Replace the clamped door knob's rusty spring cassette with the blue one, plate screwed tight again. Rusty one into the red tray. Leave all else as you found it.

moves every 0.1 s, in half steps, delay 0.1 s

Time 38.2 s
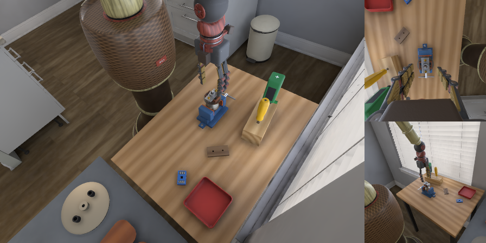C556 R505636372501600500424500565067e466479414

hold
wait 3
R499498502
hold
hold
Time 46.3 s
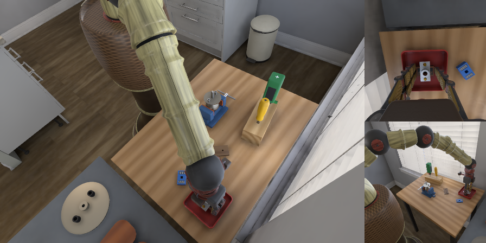C556 R495677283500600500424500565061e463542360

hold
R499488504
R499474504500500500505
R493450508500502500500
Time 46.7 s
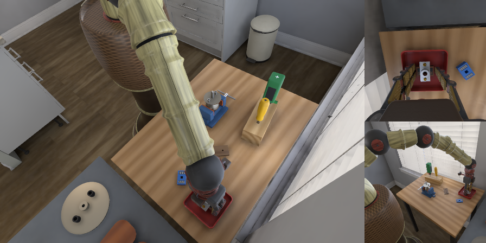C556 R495677284500600500424500565062e463542360

R488436517500506500500
R483442520500518500500
R480462523500528500500
R477482526502536501500
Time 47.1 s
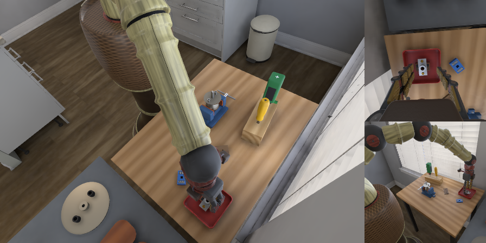C556 R493666286500600499428501569067e462531363

R474486527502538501500
R471488530500538500500
R470488532500536500500
R470488534500536500500
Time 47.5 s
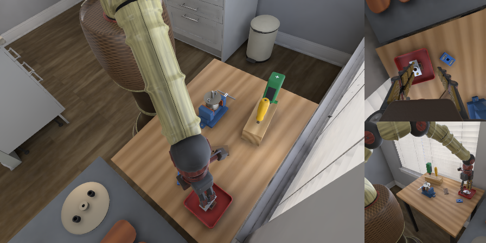C556 R487664290500600500448500585067e459525365

R470488532500538500500
R470490532500538500500
R470490532502538501500
R470488532502536501500
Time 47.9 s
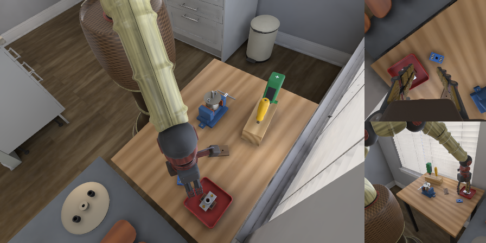C556 R482663296500600500469501595067e456519367

R470488532500536500500
R474492527500534500500
R480498523500530500500
R487508515500518500500
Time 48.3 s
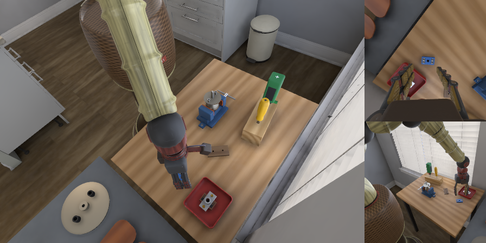C556 R476661303501600500497500600067e453513370

R492512510
R496512507
hold
R499498504
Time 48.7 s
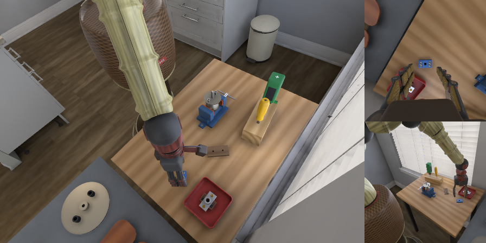C556 R474664304501600500505500600067e452514369

hold
hold
hold
R499508504
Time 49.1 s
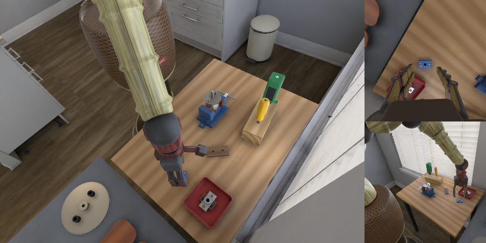C556 R474664305501600500505500600067e452514369

R497520503499502502500
R494536504
R495540503
R494540504
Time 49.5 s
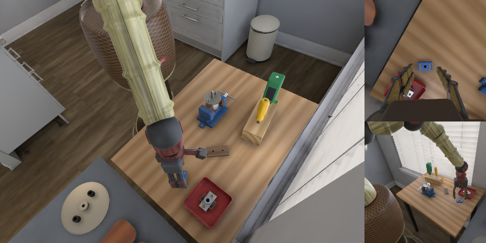C556 R473669305500600500506500600067e453517368

R497530501500500500500
R499522504
R499516502500500500476
R499510502
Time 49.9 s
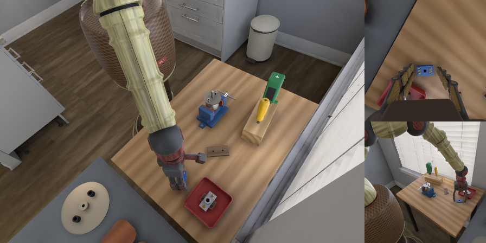C556 R472676305500600500506500600067e453523366

hold
hold
hold
R501496504
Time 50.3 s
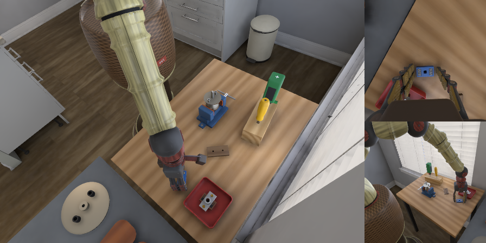C556 R472677305500600500506500600064e453525365

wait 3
R499496502500500500493
R499496502500500500504
hold
hold
R499486502
